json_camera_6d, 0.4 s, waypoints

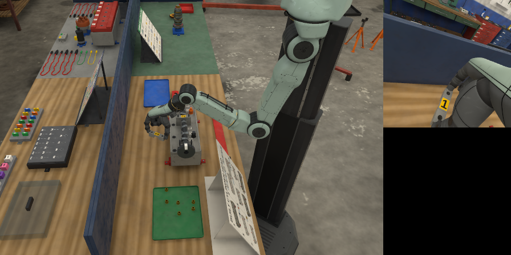R -161 25 1453, -11 84 54, -90 -31 30, 48, tips 19 9 149, 19 99 150, 8 54 76, -14 51 67. Base. Camera 1247, 2 -74 -67
{"arm": {"position": [-0.161, 0.025, 1.453], "rotation": [-0.418, 0.450, -0.789, -0.902, -0.310, 0.301], "gripper": 0.048, "thumb": [0.019, 0.009, 0.149], "index": [0.019, 0.099, 0.150], "middle": [0.008, 0.054, 0.076], "ring": [-0.014, 0.051, 0.067]}, "base": [0.000, 0.000, 0.000]}

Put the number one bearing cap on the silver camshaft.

{"arm": {"position": [-0.061, 0.011, 1.456], "rotation": [-0.101, 0.508, -0.855, -0.994, -0.090, 0.064], "gripper": 0.033, "thumb": [0.021, 0.049, 0.143], "index": [0.024, 0.060, 0.141], "middle": [0.008, 0.053, 0.076], "ring": [-0.014, 0.051, 0.067]}, "base": [0.000, 0.000, 0.000]}
